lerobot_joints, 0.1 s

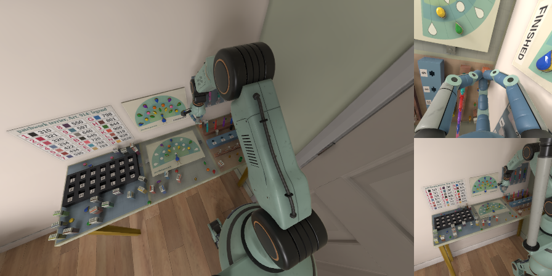R joints 2 38 88 6 38 12, 591 -5 921, 16 6 -99, 94 -32 14, 3, tips 0 -10 147, 8 4 146, -8 5 147. Torso joints 290. Base. Camera 38 180 1532, 54 -25 -81, -42 -91 0
{"j1.pos": 1.9, "j2.pos": 38.2, "j3.pos": 87.5, "j4.pos": 6.2, "j5.pos": 38.3, "j6.pos": 11.7, "grip.pos": 2, "thumb_x.pos": 0.0, "thumb_y.pos": -9.7, "thumb_z.pos": 146.7, "index_x.pos": 8.1, "index_y.pos": 4.5, "index_z.pos": 146.3, "middle_x.pos": -8.1, "middle_y.pos": 5.1, "middle_z.pos": 146.5, "t1.pos": 290.3, "forward.pos": 0.0, "left.pos": 0.0, "turn_left.pos": 0.0}

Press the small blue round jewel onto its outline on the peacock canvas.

{"j1.pos": 7.6, "j2.pos": 38.0, "j3.pos": 87.1, "j4.pos": 10.3, "j5.pos": 37.2, "j6.pos": -0.5, "grip.pos": 2, "thumb_x.pos": 0.0, "thumb_y.pos": -9.6, "thumb_z.pos": 147.0, "index_x.pos": 8.0, "index_y.pos": 4.4, "index_z.pos": 146.3, "middle_x.pos": -8.3, "middle_y.pos": 5.4, "middle_z.pos": 146.7, "t1.pos": 290.3, "forward.pos": 0.1, "left.pos": 0.0, "turn_left.pos": 0.0}
